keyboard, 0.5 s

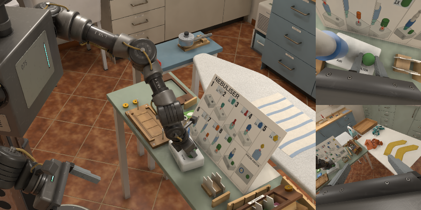R -162 742 532, 83 56 0, -2 2 -100, 110. L 127 1139 1049, 39 89 23, 50 0 -86, 33. Camera 1213, -1 65 76, 100 1 0

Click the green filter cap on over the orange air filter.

L> d2 f12 w1 x32
